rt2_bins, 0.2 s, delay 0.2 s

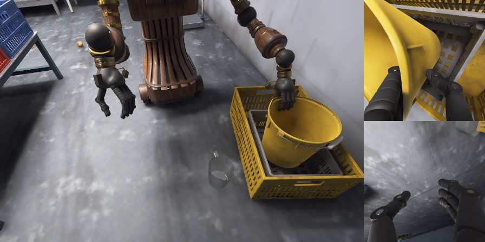R 609 -254 486, 47 -3 -88, 41 90 18, 59, tips 0 -39 145, 23 38 146, 0 38 147, -23 38 147. L 541 491 266, 50 -2 -87, -86 5 -50, 0, tips 0 11 145, 23 -8 147, 0 -6 147, -23 -9 147. Camera 1089 -108 915, -66 10 -74, 21 98 -5

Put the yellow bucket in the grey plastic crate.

0 128 128 128 128 128 128 135 128 128 128 128 128 128 128 128 128 128 128 128 129 128 117 128 135 130 254 128 128 128 128 128 128 128 128 128 128 128 128
